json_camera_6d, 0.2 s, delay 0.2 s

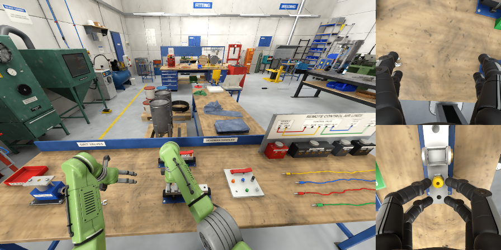R -76 324 668, 0 84 54, 3 54 -84, 21, tips 18 -18 147, 18 19 147, -18 17 146, -18 -18 146. L -339 282 625, 7 57 82, 98 -21 6, 126, tips 18 74 147, 18 -74 147, -18 -74 147, -18 74 147. Base. Camera 732, 0 -84 -54
{"right": {"position": [-0.076, 0.324, 0.668], "rotation": [0.999, -0.018, 0.029, 0.034, 0.541, -0.840], "gripper": 0.021, "thumb": [0.018, -0.018, 0.147], "index": [0.018, 0.019, 0.147], "middle": [-0.018, 0.017, 0.146], "ring": [-0.018, -0.018, 0.146]}, "left": {"position": [-0.339, 0.282, 0.625], "rotation": [-0.209, -0.795, 0.570, 0.975, -0.211, 0.063], "gripper": 0.126, "thumb": [0.018, 0.074, 0.147], "index": [0.018, -0.074, 0.147], "middle": [-0.018, -0.074, 0.147], "ring": [-0.018, 0.074, 0.147]}, "base": [0.000, 0.000, 0.000]}

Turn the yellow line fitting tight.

{"right": {"position": [-0.069, 0.331, 0.657], "rotation": [0.624, -0.422, 0.658, 0.782, 0.338, -0.524], "gripper": 0.022, "thumb": [0.018, -0.018, 0.147], "index": [0.018, 0.019, 0.147], "middle": [-0.018, 0.018, 0.147], "ring": [-0.018, -0.018, 0.147]}, "left": {"position": [-0.339, 0.282, 0.625], "rotation": [-0.209, -0.795, 0.570, 0.976, -0.211, 0.063], "gripper": 0.126, "thumb": [0.018, 0.074, 0.147], "index": [0.018, -0.074, 0.147], "middle": [-0.018, -0.074, 0.147], "ring": [-0.018, 0.074, 0.147]}, "base": [0.000, 0.000, 0.000]}
